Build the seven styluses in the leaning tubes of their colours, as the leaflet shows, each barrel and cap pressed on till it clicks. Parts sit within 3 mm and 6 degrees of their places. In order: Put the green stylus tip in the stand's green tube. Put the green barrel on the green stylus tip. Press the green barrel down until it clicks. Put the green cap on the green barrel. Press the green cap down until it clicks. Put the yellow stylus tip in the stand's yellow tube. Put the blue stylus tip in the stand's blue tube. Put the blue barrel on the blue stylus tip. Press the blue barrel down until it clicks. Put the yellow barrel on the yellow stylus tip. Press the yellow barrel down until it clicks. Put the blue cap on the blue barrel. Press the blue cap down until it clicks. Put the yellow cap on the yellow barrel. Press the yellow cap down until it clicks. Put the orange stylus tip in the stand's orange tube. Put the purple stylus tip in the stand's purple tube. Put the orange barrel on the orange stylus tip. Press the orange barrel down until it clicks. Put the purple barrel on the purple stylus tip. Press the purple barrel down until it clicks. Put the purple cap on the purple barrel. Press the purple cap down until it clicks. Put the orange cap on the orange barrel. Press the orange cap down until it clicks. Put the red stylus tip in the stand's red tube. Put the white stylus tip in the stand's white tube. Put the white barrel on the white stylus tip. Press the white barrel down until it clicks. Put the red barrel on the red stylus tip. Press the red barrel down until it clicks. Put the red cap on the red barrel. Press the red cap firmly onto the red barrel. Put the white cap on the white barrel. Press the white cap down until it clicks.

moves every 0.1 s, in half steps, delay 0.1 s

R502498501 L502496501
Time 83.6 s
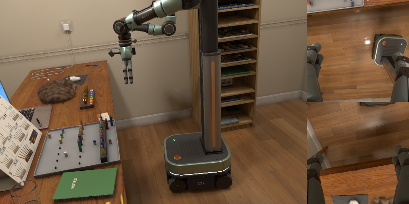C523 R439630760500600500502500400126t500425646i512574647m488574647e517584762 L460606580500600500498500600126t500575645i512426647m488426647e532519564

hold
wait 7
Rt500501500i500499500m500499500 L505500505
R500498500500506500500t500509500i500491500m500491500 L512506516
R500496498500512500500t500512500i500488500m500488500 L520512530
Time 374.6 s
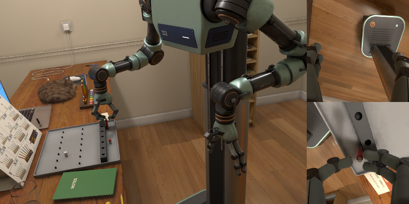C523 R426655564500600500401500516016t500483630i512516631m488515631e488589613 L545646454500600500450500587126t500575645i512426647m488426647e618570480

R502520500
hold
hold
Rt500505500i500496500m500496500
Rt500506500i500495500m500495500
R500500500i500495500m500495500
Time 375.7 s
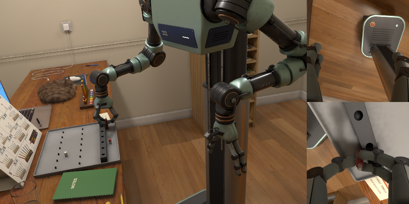C523 R426659564500600500401500516002t500489630i512509631m488508631e490591610 L545646454500600500450500587126t500575645i512426647m488426647e618570480

Rt500503497i500498498m500498498
Rt500504497i500497498m500497498
Rt500504498
hold
Ri500497498m500497498
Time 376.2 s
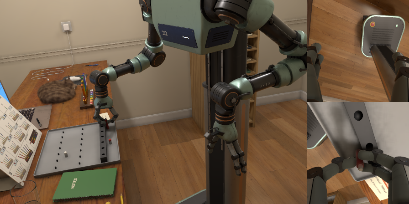C523 R426659564500600500401500516001t500490629i512508630m488508630e490591610 L545646454500600500450500587126t500575645i512426647m488426647e618570480

hold
Rm500497499
hold
hold
R500498500
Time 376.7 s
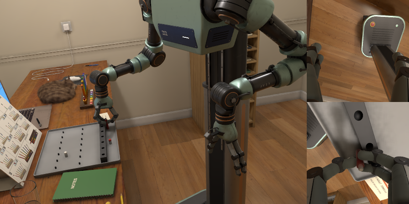C523 R426659564500600500401500516000t500490629i512508630m488507630e490591610 L545646454500600500450500587126t500575645i512426647m488426647e618570480

R499498502
hold
R500500500
hold
hold
R500484500
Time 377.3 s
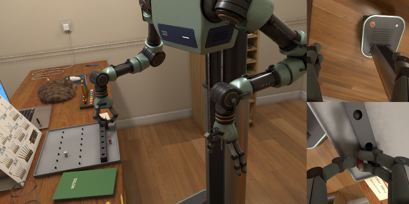C523 R426659564500600500401500516000t500490629i512508630m488507630e490591610 L545646454500600500450500587126t500575645i512426647m488426647e618570480

R499466502
R490454517504500501500
R479448534511500504500
R463450554517500504500
R453458569519500504500
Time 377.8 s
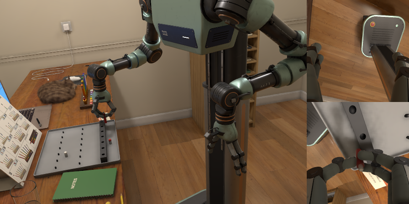C523 R424650568498600504401498516000t500490629i512508630m488507630e485586616 L545646454500600500450500587126t500575645i512426647m488426647e618570480

R446464576520500506500
R447470578522500507500
R447474580522498507500
R447476580522498507500
R446480583524500507500
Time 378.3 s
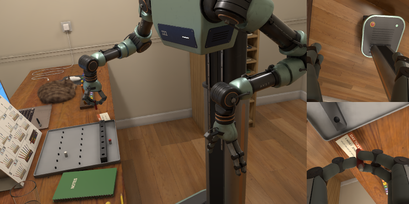C523 R410642588493597522402490514000t500490629i512508630m488507630e473573626 L545646454500600500450500587126t500575645i512426647m488426647e618570480

R445482581522500507500
R445484581522500507500
R447486580522500507500
R450490576520500506500
R453492571518498506500
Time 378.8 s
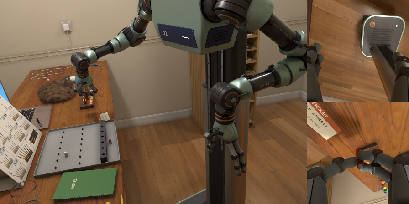C523 R394637611488590542402482511000t500490629i512508630m488507630e466567629 L545646454500600500450500587126t500575645i512426647m488426647e618570480

R465494553514498505500
R478496536509500502500
R490498517
hold
R502498500500500502500
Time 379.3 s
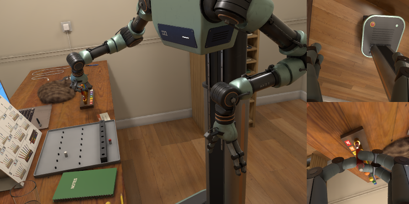C523 R385636624486585551403478509000t500490629i512508630m488507630e464567627 L545646454500600500450500587126t500575645i512426647m488426647e618570480

hold
hold
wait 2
R501496498
hold
hold
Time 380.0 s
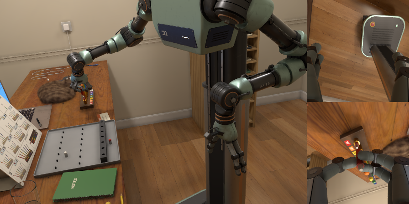C523 R385636625485585551403478509000t500490629i512508630m488507630e464567628 L545646454500600500450500587126t500575645i512426647m488426647e618570480

R501498498
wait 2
R503504503502500500500
R504510507
R502514508502500500500
R500516510
